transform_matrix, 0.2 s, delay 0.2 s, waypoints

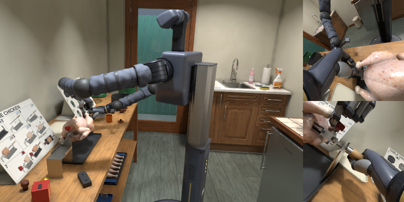R 612 127 73, 40 41 -82, 65 49 57, 0, tips 50 78 87, 20 39 68, 4 38 67, -10 33 60, -20 32 57. L 527 211 168, -3 0 -100, 51 86 -1, 0, tips 19 -39 123, 16 -60 126, 6 -44 74, -10 -41 66, -22 -39 59. Base. Camera -394 1115 613, 45 -85 -27, -88 -48 4
right matrix: -0.640 0.653 0.405 0.612 0.765 0.494 0.412 0.127 0.069 0.573 -0.816 0.073; gripper: 0.000; thumb: 0.050 0.078 0.087; index: 0.020 0.039 0.068; middle: 0.004 0.038 0.067; ring: -0.010 0.033 0.060; little: -0.020 0.032 0.057
left matrix: -0.858 0.513 -0.030 0.527 0.513 0.858 0.001 0.211 0.026 -0.014 -1.000 0.168; gripper: 0.000; thumb: 0.019 -0.039 0.123; index: 0.016 -0.060 0.126; middle: 0.006 -0.044 0.074; ring: -0.010 -0.041 0.066; little: -0.022 -0.039 0.059
base: 0.000 0.000 0.000

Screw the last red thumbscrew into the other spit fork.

right matrix: -0.652 0.652 0.387 0.614 0.751 0.487 0.445 0.127 0.102 0.581 -0.808 0.073; thumb: 0.046 0.087 0.076; index: 0.019 0.040 0.061; middle: 0.004 0.041 0.065; ring: -0.011 0.037 0.059; little: -0.019 0.035 0.056
left matrix: -0.871 0.491 -0.030 0.530 0.491 0.871 0.000 0.211 0.026 -0.014 -1.000 0.167; gripper: 0.015; thumb: -0.004 -0.021 0.123
